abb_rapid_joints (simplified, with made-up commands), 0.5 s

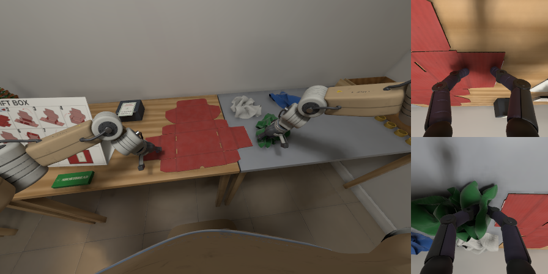R joints 95 45 -124 91 -45 -11 42, 488 -358 833, 34 2 -94, -4 100 0, 0, tips 0 -7 145, 0 10 147. L joints 65 27 -78 89 -73 -44 53, 483 203 820, 43 2 -90, -5 100 0, 40, tips 0 29 147, 0 -28 147. Torso joints 509. Base. Head -7 51. Camera 96 -11 1373, 63 -8 -78, -12 -99 0
T_ROB_R: MoveAbsJ [95.5,45.1,-123.5,90.8,-44.7,-10.9,42.0], v10, fine, tool0;
T_ROB_R: g_MoveTo 0.4;
T_ROB_R: Set_thumb [0.0,-7.0,144.8];
T_ROB_R: Set_index [0.0,10.0,147.0];
T_ROB_L: MoveAbsJ [65.3,27.0,-78.0,89.5,-73.3,-44.5,53.4], v10, fine, tool0;
T_ROB_L: g_MoveTo 39.8;
T_ROB_L: Set_thumb [0.0,28.8,146.9];
T_ROB_L: Set_index [0.0,-27.6,147.1];
Set_torso [508.7];
Set_base [0.0,0.0,0.0];
Set_head [-7.1,50.7];

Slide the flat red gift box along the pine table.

T_ROB_R: MoveAbsJ [95.5,45.1,-123.5,90.8,-44.8,-10.9,42.1], v10, fine, tool0;
T_ROB_R: g_MoveTo 30.2;
T_ROB_R: Set_thumb [0.0,-23.9,145.6];
T_ROB_R: Set_index [0.0,23.8,146.9];
T_ROB_L: MoveAbsJ [64.8,27.3,-78.3,89.0,-72.1,-44.4,52.3], v10, fine, tool0;
T_ROB_L: g_MoveTo 44.4;
T_ROB_L: Set_thumb [0.0,30.6,146.7];
T_ROB_L: Set_index [0.0,-29.7,148.1];
Set_base [0.0,0.1,0.0];
